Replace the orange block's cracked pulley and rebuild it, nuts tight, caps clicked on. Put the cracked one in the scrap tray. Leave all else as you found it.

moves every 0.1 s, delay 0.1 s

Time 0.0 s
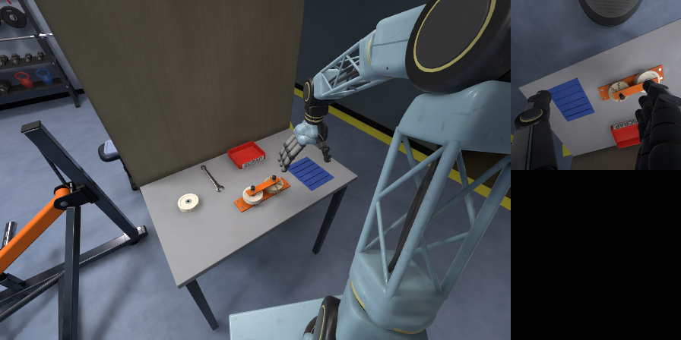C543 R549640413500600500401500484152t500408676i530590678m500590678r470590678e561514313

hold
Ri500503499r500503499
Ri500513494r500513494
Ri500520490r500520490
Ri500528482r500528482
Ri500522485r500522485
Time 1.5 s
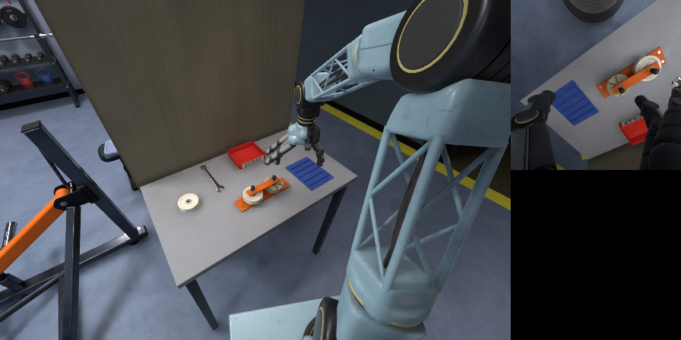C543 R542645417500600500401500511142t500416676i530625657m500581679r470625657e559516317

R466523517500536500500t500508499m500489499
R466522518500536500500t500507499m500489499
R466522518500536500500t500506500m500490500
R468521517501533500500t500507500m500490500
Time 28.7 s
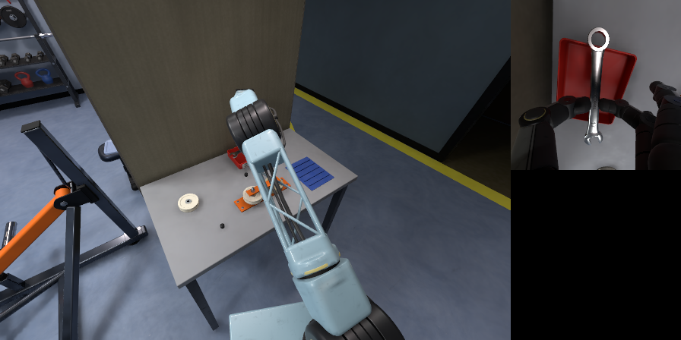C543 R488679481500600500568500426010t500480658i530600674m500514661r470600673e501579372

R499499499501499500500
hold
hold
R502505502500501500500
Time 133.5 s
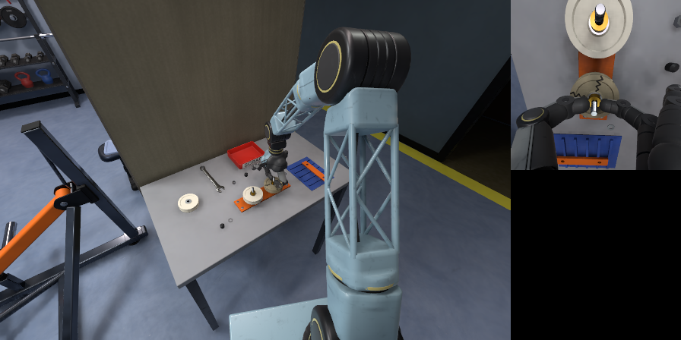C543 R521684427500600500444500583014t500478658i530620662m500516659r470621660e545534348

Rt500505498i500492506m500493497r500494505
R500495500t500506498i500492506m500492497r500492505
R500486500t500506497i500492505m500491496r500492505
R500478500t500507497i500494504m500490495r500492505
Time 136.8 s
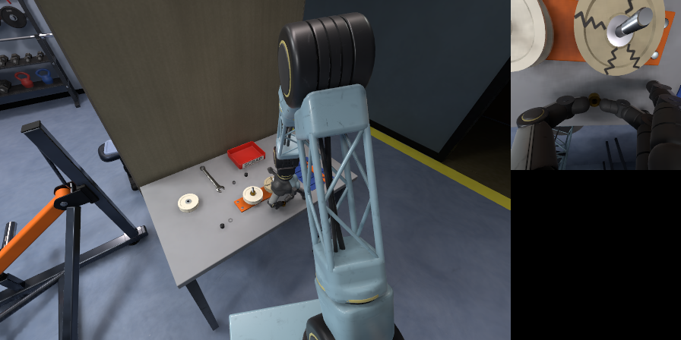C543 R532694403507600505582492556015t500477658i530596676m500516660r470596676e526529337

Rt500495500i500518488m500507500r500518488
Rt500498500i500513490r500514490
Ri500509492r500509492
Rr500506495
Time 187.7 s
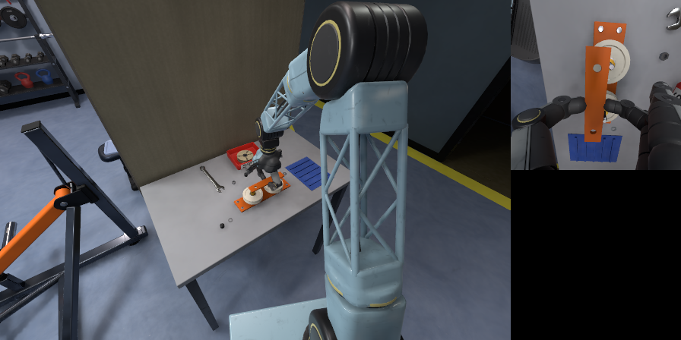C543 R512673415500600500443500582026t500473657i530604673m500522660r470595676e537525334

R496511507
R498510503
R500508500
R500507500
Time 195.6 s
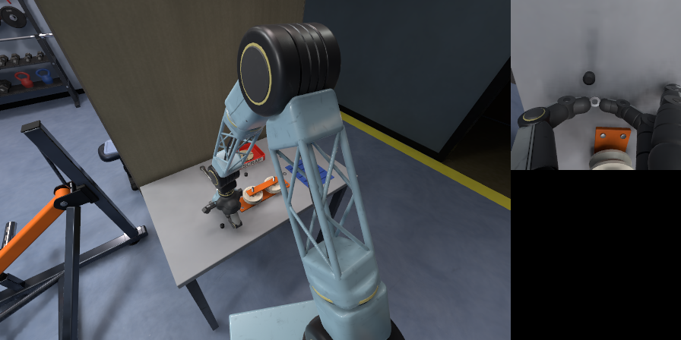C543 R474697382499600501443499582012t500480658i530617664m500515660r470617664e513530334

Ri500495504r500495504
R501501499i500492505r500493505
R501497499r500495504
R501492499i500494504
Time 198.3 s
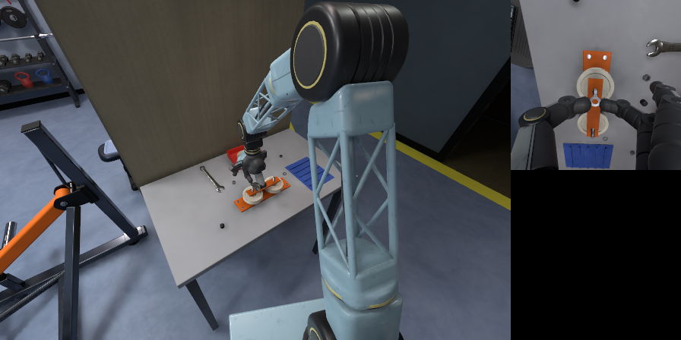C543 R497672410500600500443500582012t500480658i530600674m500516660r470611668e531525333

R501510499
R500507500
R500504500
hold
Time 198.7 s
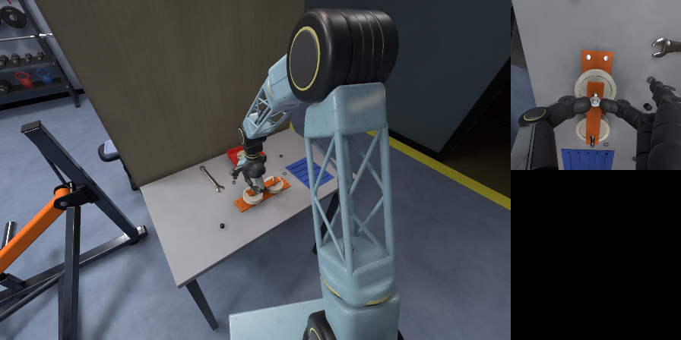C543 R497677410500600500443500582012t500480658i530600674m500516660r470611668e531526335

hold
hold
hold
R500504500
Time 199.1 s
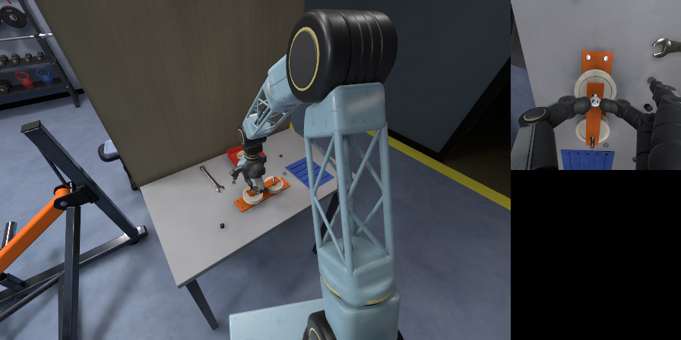C543 R497677410500600500443500582012t500480658i530600674m500516660r470611668e531526335

R500508500
R500510500
R500509500
hold
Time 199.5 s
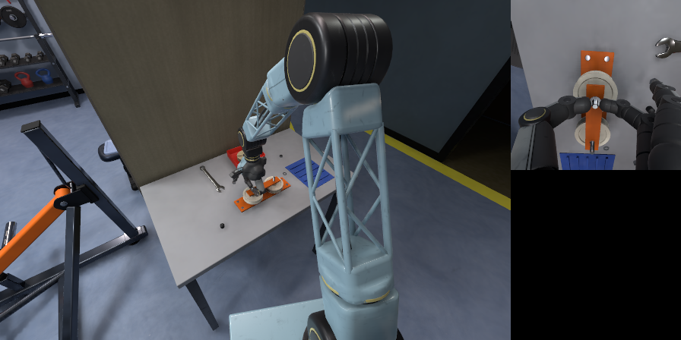C543 R497680410500600500443500582012t500480658i530600674m500516660r470611668e530527337

hold
hold
Rt500502498m500496498
Rt500501499m500499499
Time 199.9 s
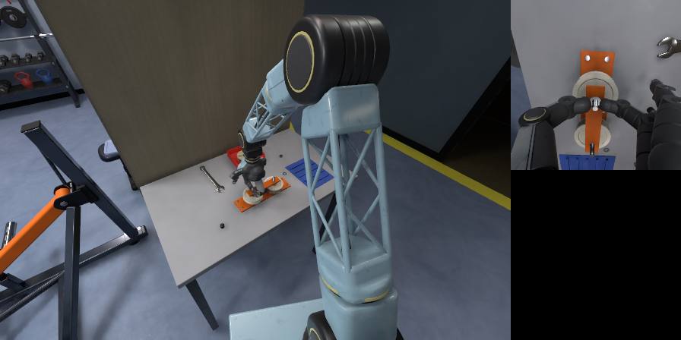C543 R497681410500600500443500582012t500480658i530600674m500516660r470611668e530528338

Rt500499500m500501500
hold
Rt500498500m500501500
Rt500497500i500509495m500504500r500505496
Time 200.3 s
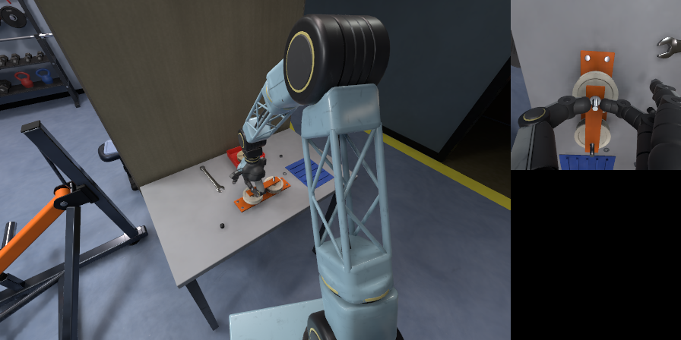C543 R497681410500600500443500582013t500480658i530600674m500516660r470611668e530528338

Rt500498500i500516490m500503500r500508493
Rt500499500i500516490r500509493
Ri500515489r500510492
Ri500510492
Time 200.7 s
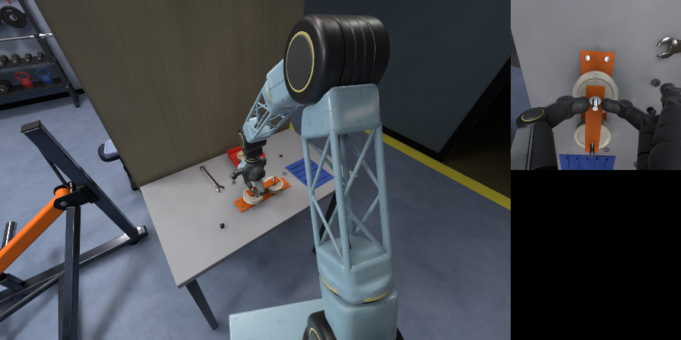C543 R497681410500600500443500582018t500478658i530615665m500519661r470619662e530528338

Ri500507494r500504497
Ri500504496r500502498
hold
R501498500i500502499r500502498
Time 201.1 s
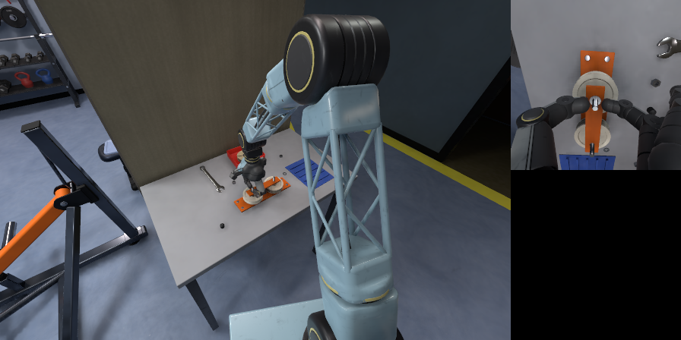C543 R497681410500600500443500582018t500478658i530623658m500519661r470623659e530528338

R501490500
R499481501t500499500m500502500
R493477507
R486483515
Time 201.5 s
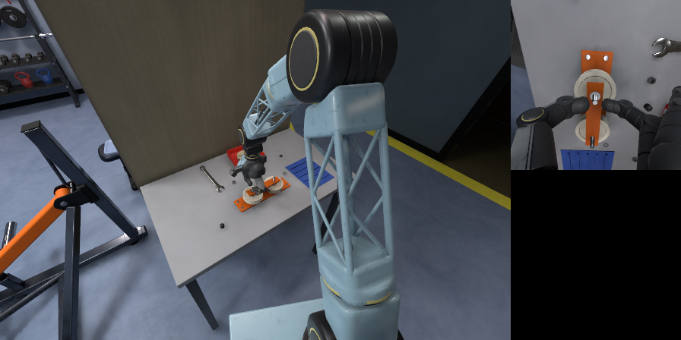C543 R497676410500600500443500582019t500477658i530625657m500520661r470622659e531526336

R475501528t500499500
R466519538
R461530543
R462530542500499500500
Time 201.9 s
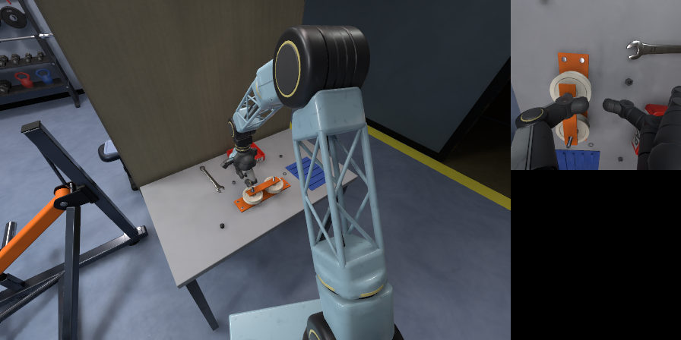C543 R486678422500600500443500582021t500477658i530625657m500521661r470622659e526532342

R468525534
R476519527
R486510515
hold
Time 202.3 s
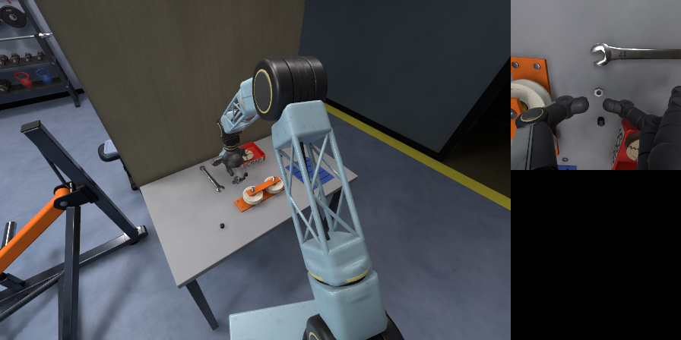C543 R474687435500600499443501582021t500477658i530625657m500521661r470622659e517546355

R500500500
hold
hold
hold
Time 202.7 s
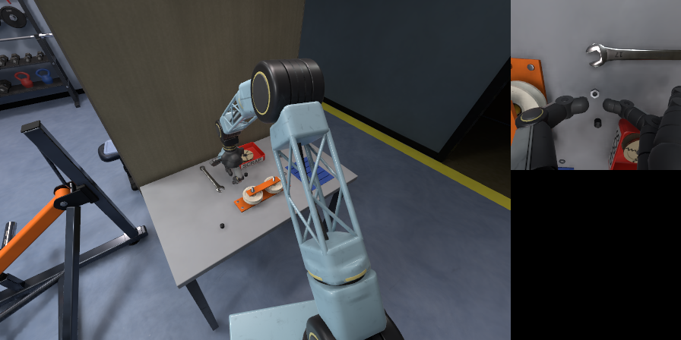C543 R473688436500600500443500582021t500477658i530625657m500521661r470622659e517547356

hold
R501508500
R501516500
R501520500
R500518501
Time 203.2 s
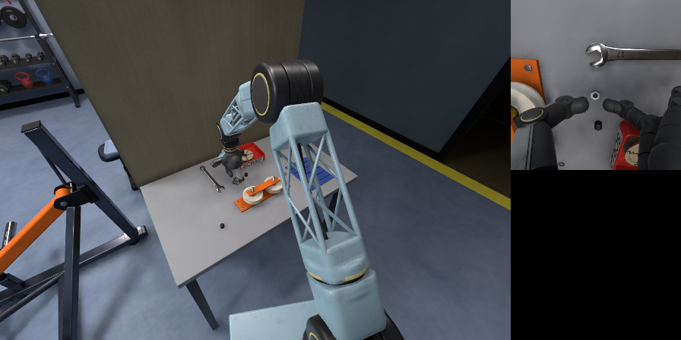C543 R473691436500600500443500582021t500477658i530625657m500521661r470622659e516549357

R500511500
hold
hold
Rt500502500m500498499r500502498
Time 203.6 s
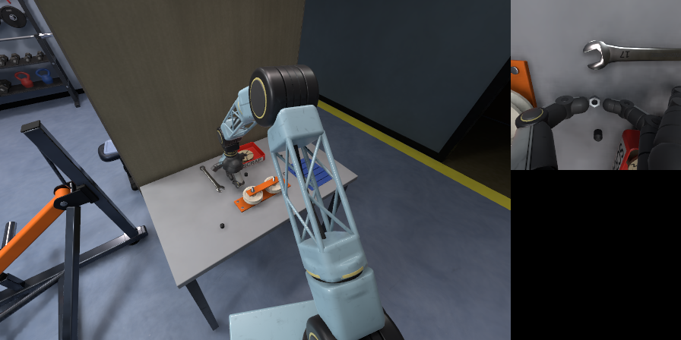C543 R473696436500600500443500582021t500477658i530625657m500521661r470622659e515551359

Rt500505500m500494499
hold
Rt500504500m500495500
Rt500503500m500495500
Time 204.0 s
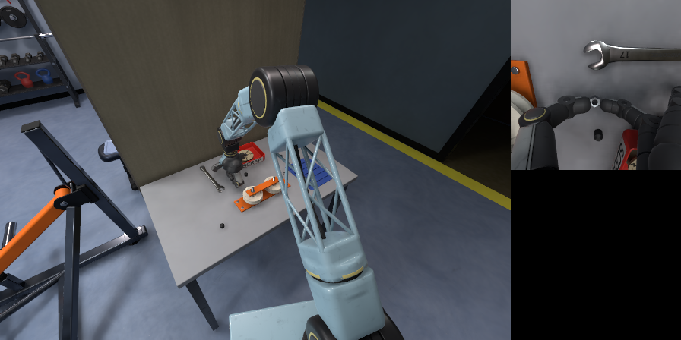C543 R473696436500600500443500582013t500480658i530625657m500516660r470622660e515551359

Rt500503500m500495500
Rt500499500m500499500
Rt500501499i500498502m500497498r500502498
Rt500502498i500495504m500496497r500499501
Rt500504498i500494505m500495498r500497502
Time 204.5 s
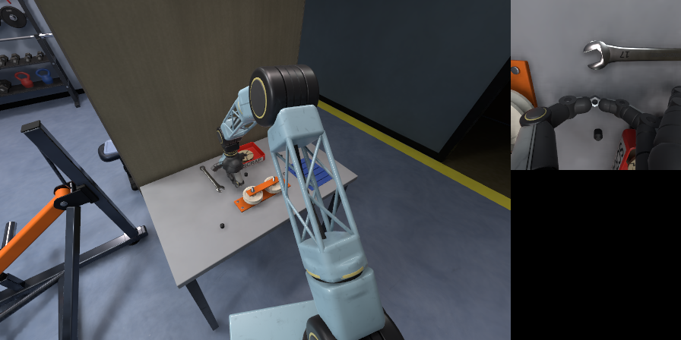C543 R473696436500600500443500582010t500481658i530625657m500514660r470621660e515551359

Ri500494505r500497503
Ri500492506m500494497r500496503
Rt500505498i500492506m500493497r500492506
R500499500t500505497i500492506m500492496
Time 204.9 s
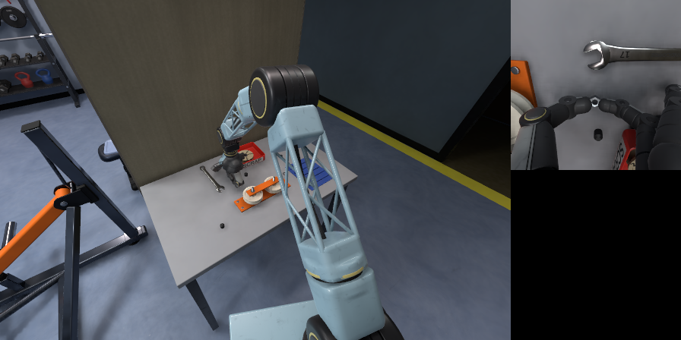C543 R473696436500600500443500582010t500481658i530617663m500514660r470618663e515551359

R500493500t500506497i500492505m500491496r500492506
R501485499i500492505r500492505
R505475496i500492505
R510469490i500492505
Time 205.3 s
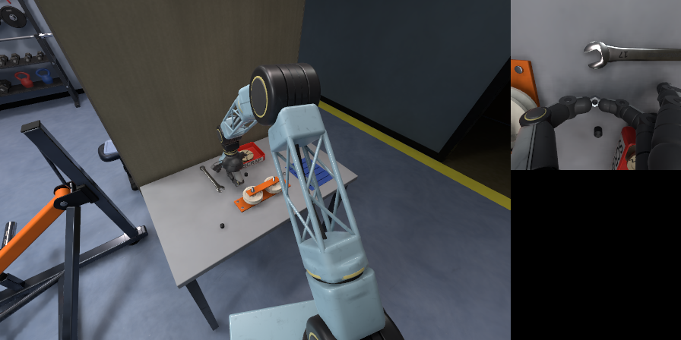C543 R473693436500600500443500582009t500481658i530608670m500514660r470609669e516550358

R519469479i500492504r500495503
R527471470i500495502r500494503
R532471465
R533471464i500496502r500496502
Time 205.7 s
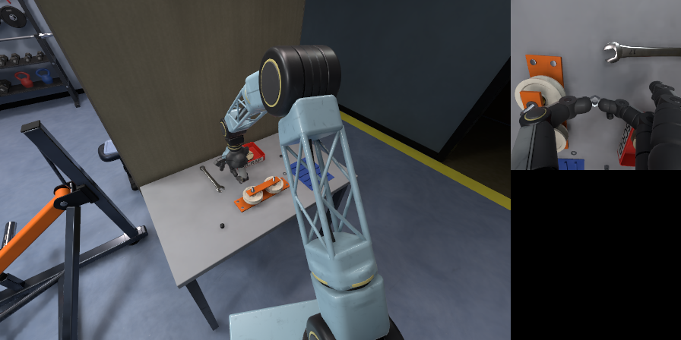C543 R481681428500600500443499582009t500481658i530599675m500514660r470603673e522538349

R532473465r500496502
R529476468
R521485477
R513496486499501499500
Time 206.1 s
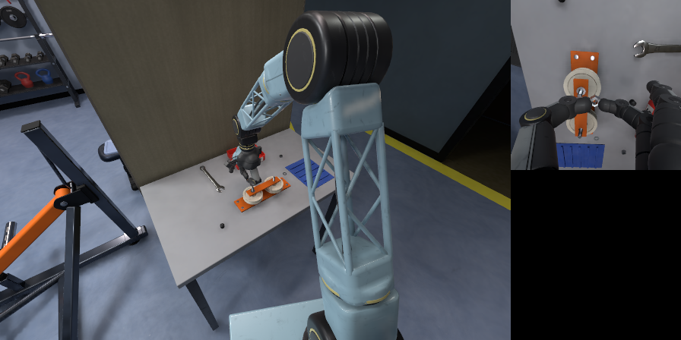C543 R494670414500600501443499582009t500481658i530595676m500514660r470598675e530526334

R506502494
R503502497r500498500
R501500498
hold
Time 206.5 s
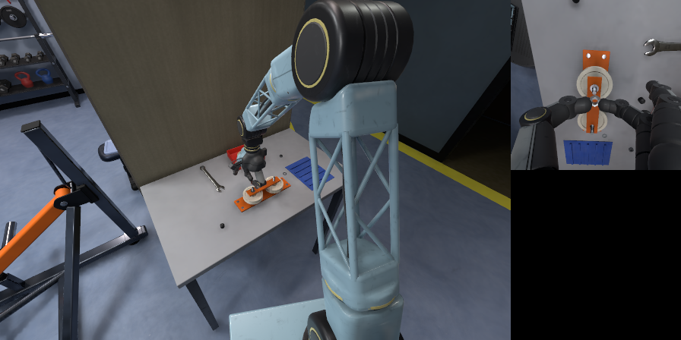C543 R497669410500600500444500583009t500481658i530595676m500514660r470596676e532523331

hold
hold
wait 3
R500507500
R500514500
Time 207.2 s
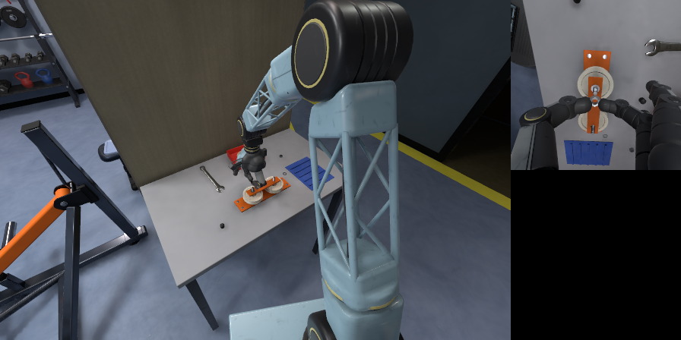C543 R497669410500600500443500583009t500481658i530595676m500514660r470595676e532523331

R500516500
R500512501
R500509500
R500507500
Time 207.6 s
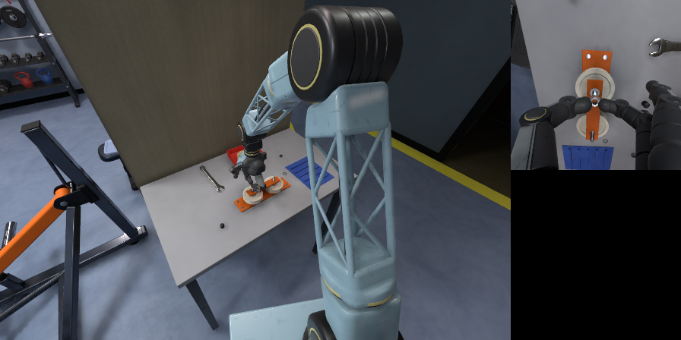C543 R497674410500600500443500583009t500481658i530595677m500514660r470595676e531526334

R500504500
hold
hold
hold
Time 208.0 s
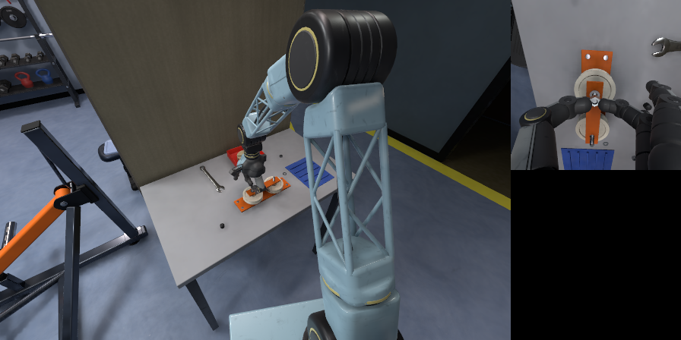C543 R497677410500600500443500583009t500481658i530595677m500514660r470595676e530526335

R501504500
R501508500
R500507500
R500503500
hold
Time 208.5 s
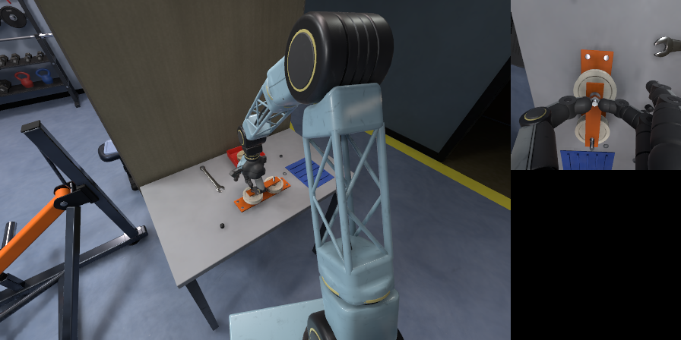C543 R497679410500600500443500583009t500481658i530595677m500514660r470595676e530527336

hold
Rt500503498m500495498
Rt500501500m500499500
Rt500499500m500501500
hold
Rt500498500m500502500
Rt500498500i500502499m500503500r500502499
Rt500494500i500504498m500506500r500504498
Rt500496500i500516491r500516491
Rt500498500i500519489r500520488
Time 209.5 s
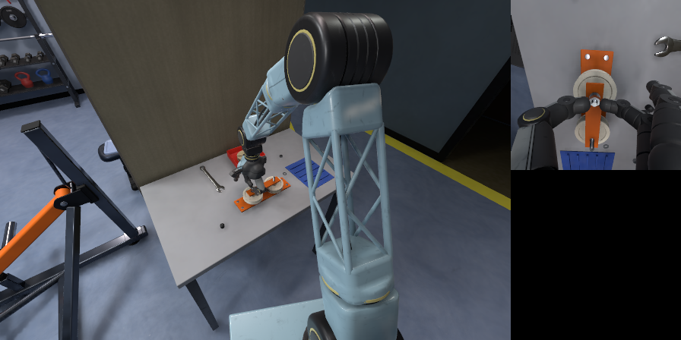C543 R497679410500600500443500583015t500479658i530596676m500517660r470596675e530527336

Ri500518488
Rt500501500i500515489r500511492
Ri500511491r500508495
Rr500506496
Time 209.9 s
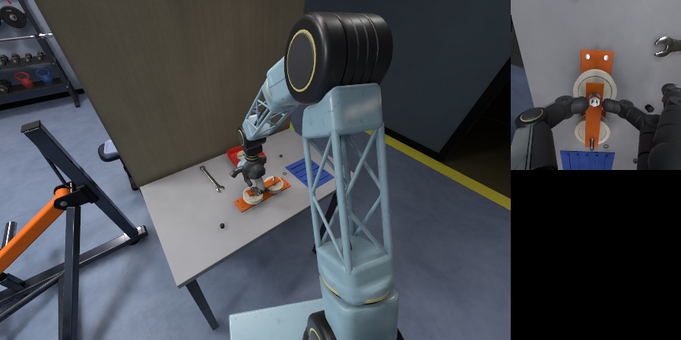C543 R497679410500600500443500583021t500476658i530617663m500520660r470615664e530527336

Ri500504497r500505496
Rr500503497
R500502499r500503497
R501505498
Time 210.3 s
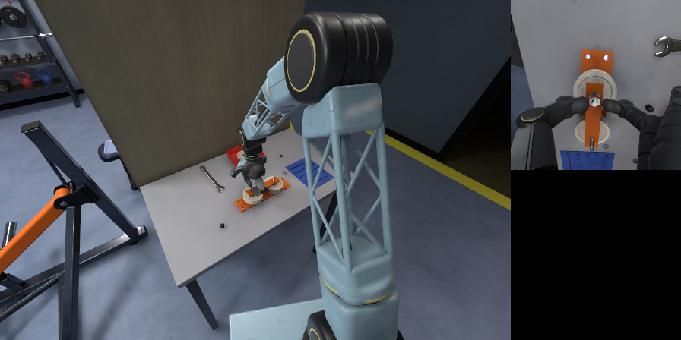C543 R497679410500600500443500583020t500477658i530625657m500520660r470622659e530527336

R496506495r500501499
R487504491
R487501488
R499499487
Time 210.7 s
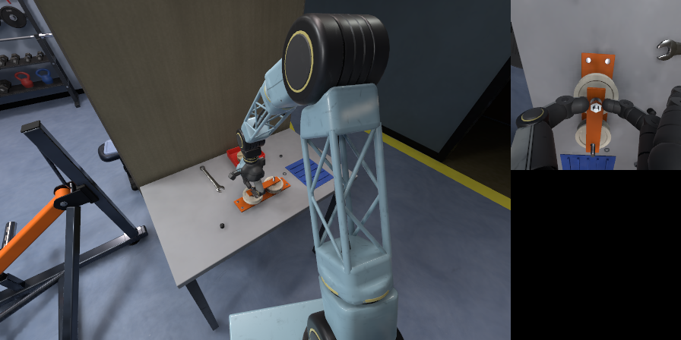C543 R495681408500600500444500583020t500477658i530625657m500520660r470624657e529528337

R510499494
R512500505
R511500512
R515500512
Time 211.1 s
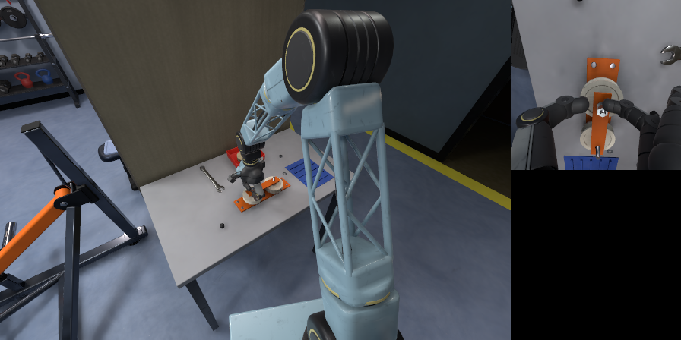C543 R496681406500600500443500582021t500477658i530625657m500521660r470624657e529527335

R518500505
R517500497m500496499
R508500501m500495498
R495500515
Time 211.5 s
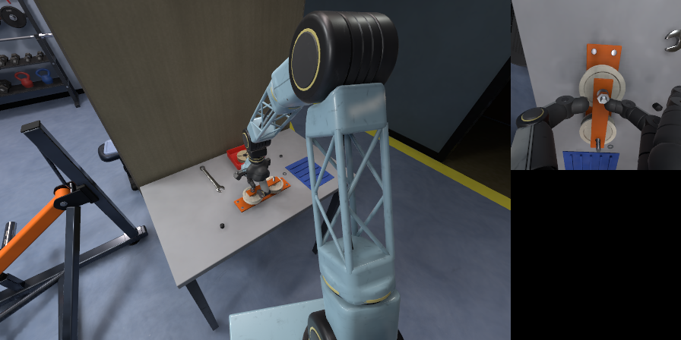C543 R502681409500600500443500582024t500477658i530625657m500524661r470624657e532527336

R485500519m500495498
R483501505m500499500
R484499492m500501500
R482499490
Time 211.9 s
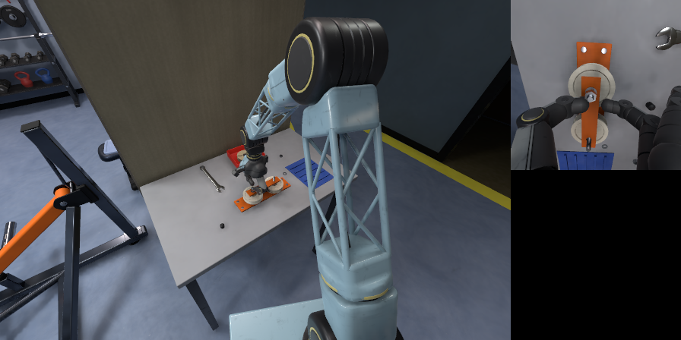C543 R499681413501600500444501583019t500477658i530625657m500519660r470624657e530529339

R481500498t500502499
R482500506
R493499500t500504498
R510500483t500505497
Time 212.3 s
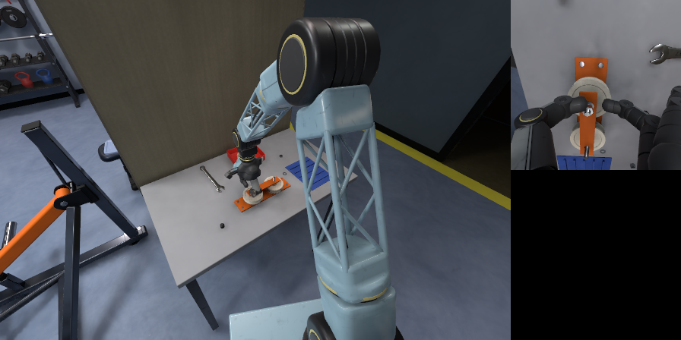C543 R492681411501600500444500583023t500474659i530625657m500520660r470624657e527529339

R520500478t500505497
R518499493t500502499
R513500509t500500501
R515501512t500499501
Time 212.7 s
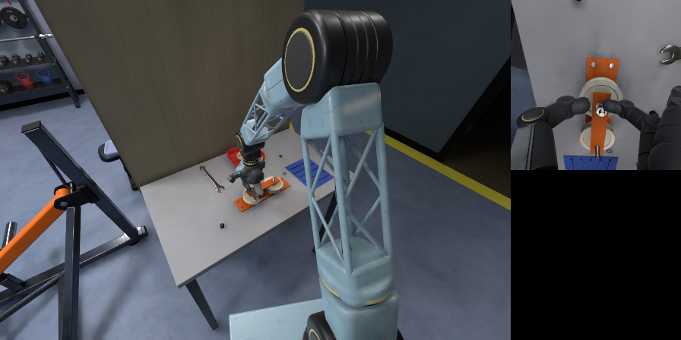C543 R496681406500600501443500582020t500479657i530625657m500522660r470624657e529527336

R518500504
R517500496m500496499
R508500501
R495500516m500494499
